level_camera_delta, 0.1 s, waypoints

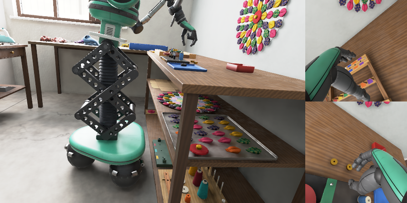R 227 -2 1225, 0 100 1, 99 0 -16, 29, tips 15 26 124, 24 69 125, 7 69 126, -10 40 66, -21 39 59. L 198 -135 1587, 0 100 0, -100 0 -10, 96, tips 15 12 123, 21 -106 124, 4 -106 125, -13 -107 122, -28 -104 102. Base. Camera 916, 3 31 95, 100 -9 0

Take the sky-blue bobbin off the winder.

R451492519499514500501t500499500i500500500m500500499r500500499l500500498 L500500500 B500500500
